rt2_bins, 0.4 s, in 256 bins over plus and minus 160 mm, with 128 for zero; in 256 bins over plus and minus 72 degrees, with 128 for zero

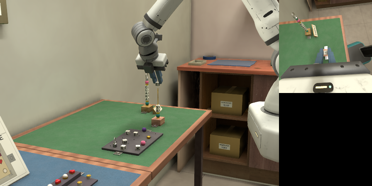R 501 -186 184, -16 -54 -82, -96 29 0, 14. Base. Camera 358 1130 430, 16 -96 -22, -99 -16 -2

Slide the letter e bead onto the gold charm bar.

0 128 120 126 128 128 129 228 128 128 128
